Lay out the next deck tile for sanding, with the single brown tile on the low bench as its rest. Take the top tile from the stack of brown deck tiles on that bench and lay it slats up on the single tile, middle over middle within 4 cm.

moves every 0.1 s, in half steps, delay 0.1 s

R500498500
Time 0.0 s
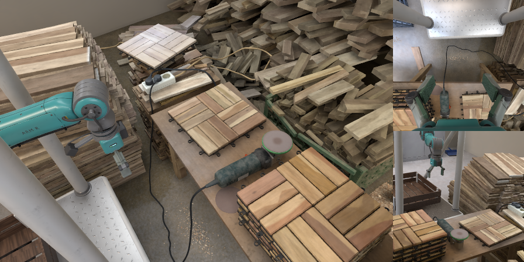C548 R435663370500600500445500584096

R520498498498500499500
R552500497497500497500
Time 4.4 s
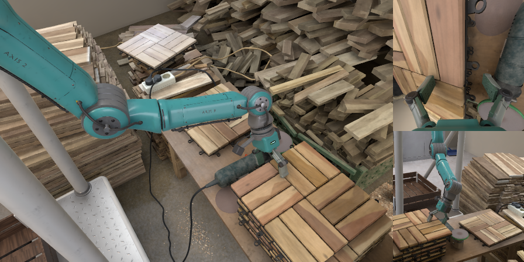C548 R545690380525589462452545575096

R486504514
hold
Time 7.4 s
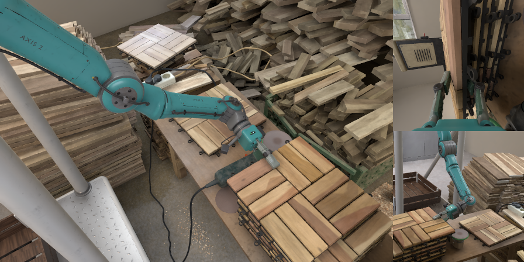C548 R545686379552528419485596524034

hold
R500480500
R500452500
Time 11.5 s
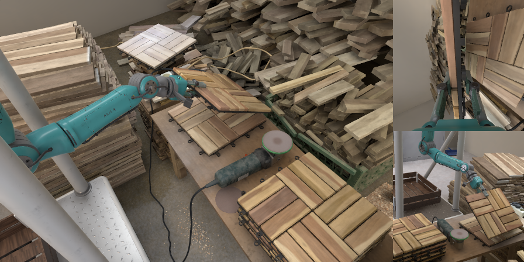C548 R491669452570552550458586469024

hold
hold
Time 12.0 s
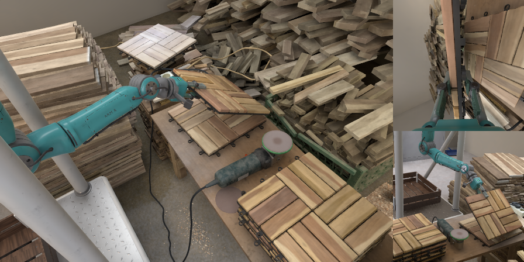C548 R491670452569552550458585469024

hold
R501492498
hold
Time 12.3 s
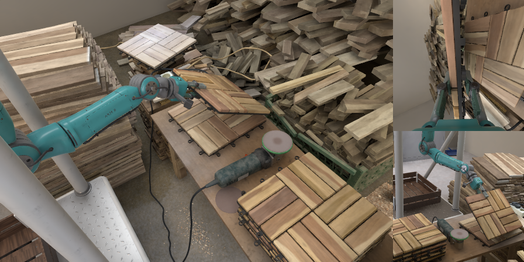C548 R491670452569552550458585469024

hold
R501508498
R498522499
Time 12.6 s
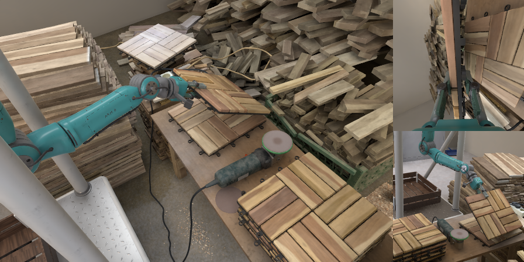C548 R491670452569552550458585469024

R491532495
R484538490501500498522
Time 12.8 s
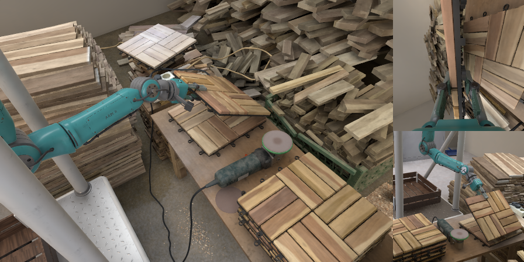C548 R491673452569552550458586470024

R480550484496500505500
R479558482489500513540
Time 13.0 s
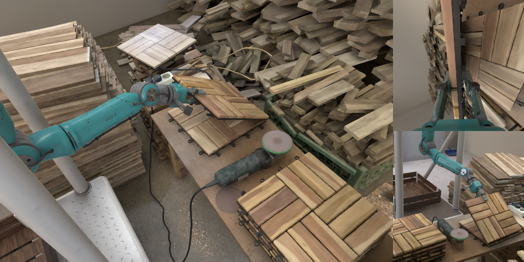C548 R490678452569552550458585470024

R481570483482500521540
R487562493483500524533
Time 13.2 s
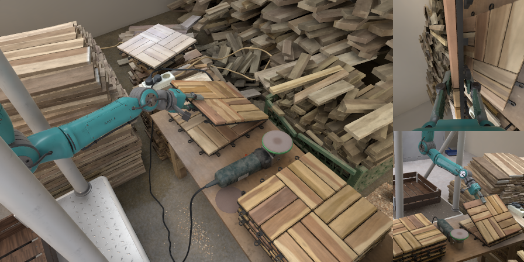C548 R487684449567556548454583467033

R493562495483500524500
R497560497484500522500
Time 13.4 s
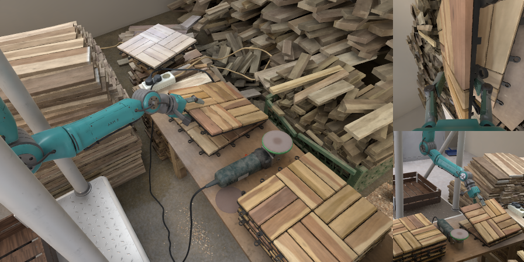C548 R486692449562565544447576462066

R491546495490500516500
R481532487
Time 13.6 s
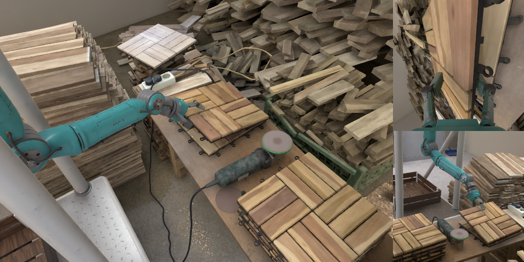C548 R486699449557572540441569458066

R476524483
R474518482
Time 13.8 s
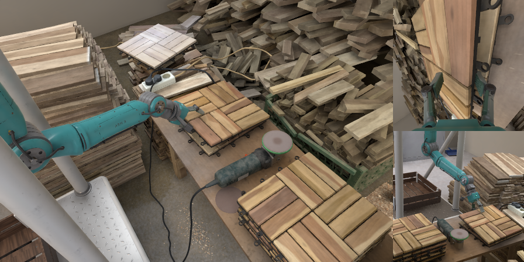C548 R484703447554574539439567457066

R473514480
R473512480
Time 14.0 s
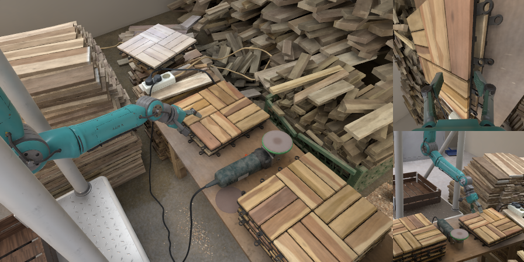C548 R481705446554574539440567457066

R481508487
hold
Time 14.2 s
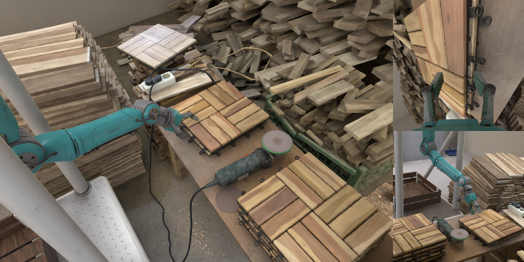C548 R478707443554574539439567457066

hold
hold
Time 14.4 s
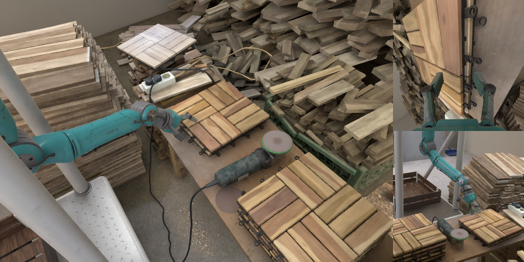C548 R478708443554574539439567457066

hold
hold
R498498499
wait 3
R491478495500500500516
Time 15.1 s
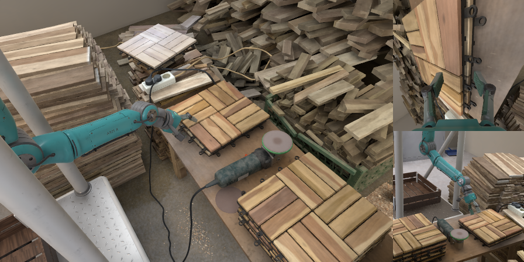C548 R478708443554574539439567457066

R483456488500500500530
R479438486
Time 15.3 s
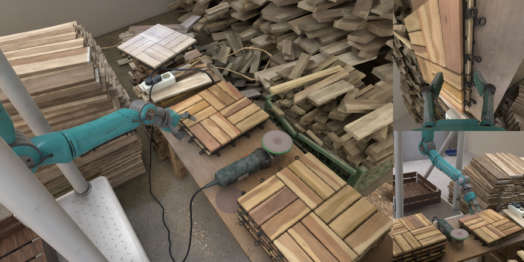C548 R476704442554574539439567457066

R479426486
R479420486
